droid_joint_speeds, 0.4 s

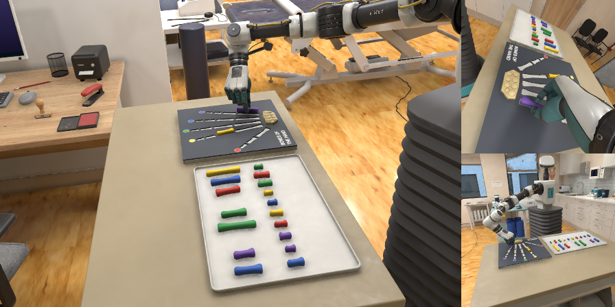R joints 12 71 53 107 -88 -80, 310 -623 840, -12 12 -99, 69 72 0, 0, tips 15 36 124, 16 58 125, 7 45 63, -10 43 56, -22 42 51. Torso joints 320. Base. Camera 957 502 1458, -39 -76 -52, -87 48 -6

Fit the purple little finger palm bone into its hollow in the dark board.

[-0.02, -0.01, 0.01, 0.01, 0.02, 0.00, 1.00, 0.000, 0.000, 0.000, 0.000, 0.000, 0.000, 0.000, 0.000, 0.000, 0.000, 0.000, 0.000, 0.000, 0.000, 0.000, 0.000, 0.000, 0.000, 0.000]
